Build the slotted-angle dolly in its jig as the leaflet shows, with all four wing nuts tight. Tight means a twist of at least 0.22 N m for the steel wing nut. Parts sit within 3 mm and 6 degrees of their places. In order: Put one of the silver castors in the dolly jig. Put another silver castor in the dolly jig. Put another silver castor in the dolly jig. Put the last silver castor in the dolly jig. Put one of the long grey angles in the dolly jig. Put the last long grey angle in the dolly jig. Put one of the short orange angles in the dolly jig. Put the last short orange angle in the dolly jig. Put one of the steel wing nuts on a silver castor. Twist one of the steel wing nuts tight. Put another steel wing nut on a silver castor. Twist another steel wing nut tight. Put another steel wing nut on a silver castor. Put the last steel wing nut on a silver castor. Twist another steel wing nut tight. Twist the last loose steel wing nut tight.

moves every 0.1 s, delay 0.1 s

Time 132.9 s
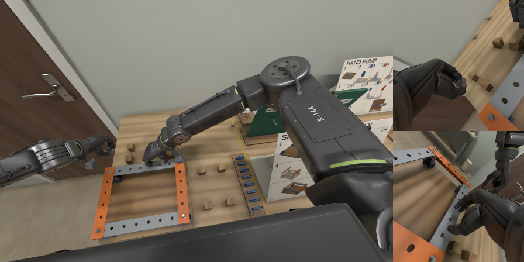C554 R462632308500600499401500485040t512513604i520566606m505566605r492534555l482532550e550552320 L415625316501600507480507402009t513471604i520450605m506450605r492465547l482465543e370551236 E491554

R501510499 L501494471500523500500
R501508499 L501495472500523500500
R501507499 L502497475500522499500
Ri500501500m501500500 L502501478500519499500
Rt501500500 L501508483499514500500
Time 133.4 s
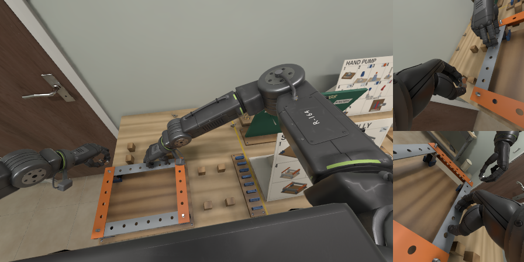C554 R462635308499600500401499485040t512513604i520565606m505565605r492534555l482532550e550556321 L415624305504600507449508414009t513471604i520450605m506450605r492465547l482465543e369552223 E491554

L500515488499508500500
Rt501501500 L501516493
R502507499 L501511497
Ri500502500m500501501
L501501499
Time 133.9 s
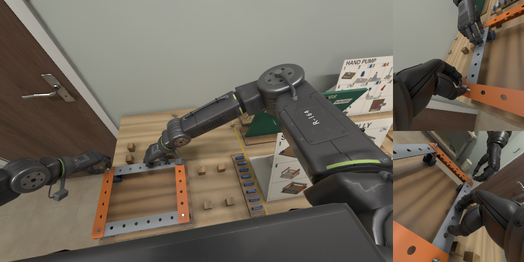C554 R461635308499600500401499485040t512512604i520565605m506565605r492534555l482532550e549556321 L415629301504600506441507420009t513471604i520450605m506450605r492465547l482465543e369552221 E491554

Rt501502501
Rm500502501
hold
Ri501502500
hold
Rt502502500
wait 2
Ri499500500
hold
Ri499499500 L502499501
R502507499500500500500t502503500
